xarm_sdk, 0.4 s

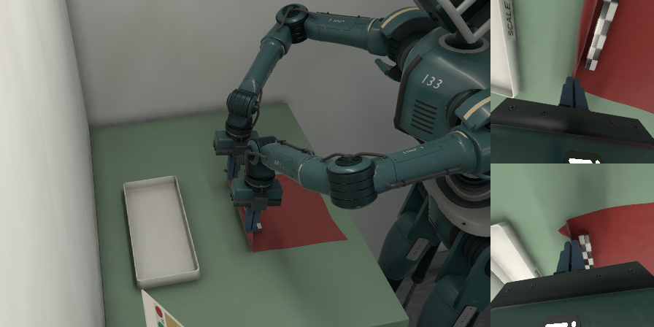R 497 -227 51, 15 -1 -99, -99 -1 -15, 2. L 496 -11 51, 16 -1 -99, -99 1 -16, 2. Base. Camera 743 1243 1099, -16 -81 -56, -98 21 -3
right.set_servo_cartesian([496.5, -227.5, 51.5, -171.2, -0.4, -89.5])
right.set_gripper_position(15)
left.set_servo_cartesian([495.6, -11.2, 51.3, -170.6, -0.4, -90.4])
left.set_gripper_position(15)
base.move(0.0, 0.0, 0.0)

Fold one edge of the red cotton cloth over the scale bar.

right.set_servo_cartesian([451.2, -227.7, 38.5, -153.7, -0.5, -89.7])
right.set_gripper_position(24)
left.set_servo_cartesian([450.3, -10.7, 37.5, -153.7, -0.3, -90.2])
left.set_gripper_position(28)
base.move(0.0, -0.1, 0.0)
